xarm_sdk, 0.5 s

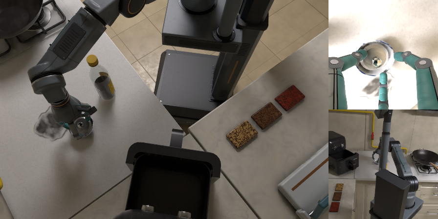R 407 619 53, -9 21 -97, 51 85 13, 59, tips 0 -45 146, 29 16 147, -29 18 147. Camera 59 868 954, 6 -37 -93, -99 -15 -1
arm.set_servo_cartesian([406.9, 619.3, 53.2, 172.2, -10.7, 150.4])
arm.set_gripper_position(350)
arm.move_thumb(0.0, -44.7, 146.2)
arm.move_index(28.7, 16.3, 146.8)
arm.move_middle(-29.3, 17.6, 147.0)

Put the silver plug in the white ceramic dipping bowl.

arm.set_servo_cartesian([402.5, 612.4, 55.9, 172.2, -10.8, 150.4])
arm.set_gripper_position(305)
arm.move_thumb(0.0, -38.0, 146.2)
arm.move_index(26.7, 15.3, 145.8)
arm.move_middle(-27.0, 16.2, 146.2)
